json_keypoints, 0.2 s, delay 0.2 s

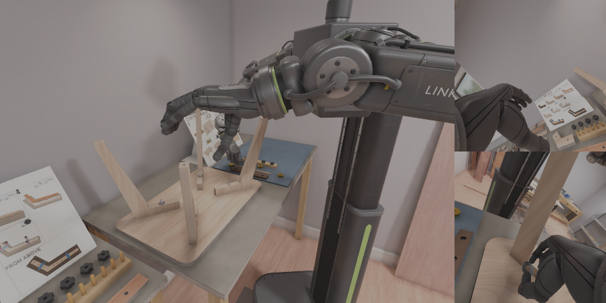R 295 -281 113, -4 -1 -100, -38 93 0, 10, tips 14 23 91, 15 53 92, 6 37 54, -8 34 49, -18 34 45. L 419 381 479, 50 -15 -85, -81 26 -52, 67, tips 12 1 105, 17 -79 106, 3 -79 105, -11 -79 102, -23 -80 90. Base. Camera 394 726 605, -6 -92 -39, -100 7 -1
{"right": {"points": [299.4, -279.1, 233.1, 300.3, -294.4, 113.1, 289.1, -267.1, 113.2], "thumb": [14.5, 23.0, 90.9], "index": [14.8, 53.2, 92.1], "middle": [5.7, 37.0, 54.3], "ring": [-8.2, 34.3, 49.2], "little": [-17.8, 33.7, 44.6]}, "left": {"points": [359.3, 399.7, 581.5, 383.8, 392.6, 456.5, 454.3, 370.2, 501.6], "thumb": [12.3, 0.6, 104.6], "index": [17.5, -78.7, 105.8], "middle": [3.0, -78.9, 105.1], "ring": [-10.8, -78.8, 102.4], "little": [-23.0, -80.1, 89.8]}, "base": [0.0, 0.0, 0.000]}

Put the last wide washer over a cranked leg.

{"right": {"points": [333.5, -192.7, 209.9, 335.5, -202.9, 90.0, 329.9, -183.7, 89.9], "thumb": [14.4, 26.5, 88.8], "index": [15.4, 48.0, 90.0], "middle": [5.6, 37.0, 54.8], "ring": [-8.3, 34.5, 49.1], "little": [-17.4, 33.7, 44.4]}, "left": {"points": [359.1, 400.2, 581.4, 383.6, 393.1, 456.4, 454.2, 370.6, 501.6], "thumb": [12.5, 1.0, 104.6], "index": [17.4, -79.1, 105.8], "ring": [-10.8, -78.8, 102.3], "little": [-23.1, -79.7, 89.9]}, "base": [-0.1, 0.0, 0.000]}
